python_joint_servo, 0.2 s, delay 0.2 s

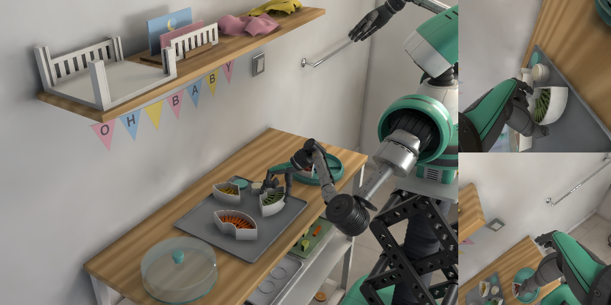R joints 29 108 15 118 -66 74 -76, 403 -269 494, 33 73 -60, 66 -63 -41, 96, tips 15 -12 123, 21 106 124, 4 106 125, -13 107 122, -28 104 102. L joints 19 51 -39 124 2 -93 37, 432 289 51, -1 53 -85, -100 -3 0, 55, tips 16 1 124, 15 -94 126, 6 -44 74, -10 -40 66, -22 -39 59. Torso joints 315. Base. Camera -252 1417 1007, 53 -68 -51, -80 -59 -4
right.servo_j([0.502, 1.876, 0.264, 2.067, -1.151, 1.290, -1.323])
right.gripper.move(0.096)
right.move_thumb(0.015, -0.012, 0.123)
right.move_index(0.021, 0.106, 0.124)
right.move_middle(0.004, 0.106, 0.125)
right.move_ring(-0.013, 0.107, 0.122)
right.move_little(-0.028, 0.104, 0.102)
left.servo_j([0.339, 0.885, -0.686, 2.166, 0.033, -1.621, 0.644])
left.gripper.move(0.055)
left.move_thumb(0.016, 0.001, 0.124)
left.move_index(0.015, -0.094, 0.126)
left.move_middle(0.006, -0.044, 0.074)
left.move_ring(-0.010, -0.040, 0.066)
left.move_little(-0.022, -0.039, 0.059)
torso.move(0.315)
base.move(0.000, 0.000, 0.000)

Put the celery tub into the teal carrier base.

left.servo_j([0.329, 0.882, -0.693, 2.153, 0.020, -1.603, 0.653])
left.gripper.move(0.053)
left.move_thumb(0.016, -0.002, 0.124)
left.move_index(0.015, -0.091, 0.125)
left.move_little(-0.021, -0.039, 0.058)
